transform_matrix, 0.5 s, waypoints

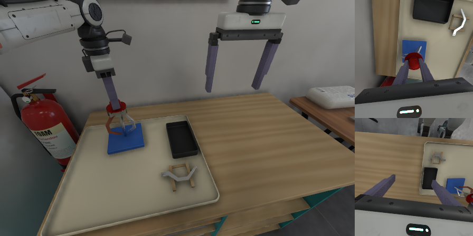R 508 -208 286, 0 0 -100, 0 100 0, 128. L 610 158 192, 0 0 -100, -93 -37 0, 35. Base. Camera 155 -10 471, 77 -9 -63, -12 -99 0
right matrix: -1.000 0.000 0.000 0.508 0.000 1.000 0.000 -0.208 0.000 0.000 -1.000 0.286; gripper: 0.128
left matrix: 0.370 -0.929 0.003 0.610 -0.929 -0.370 -0.002 0.158 0.003 -0.003 -1.000 0.192; gripper: 0.035
base: 0.000 0.000 0.000

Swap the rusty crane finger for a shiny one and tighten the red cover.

right matrix: -1.000 0.000 0.000 0.508 0.000 1.000 0.000 -0.208 0.000 0.000 -1.000 0.287
left matrix: 0.413 -0.911 0.004 0.611 -0.911 -0.413 -0.001 0.158 0.003 -0.003 -1.000 0.192; gripper: 0.050
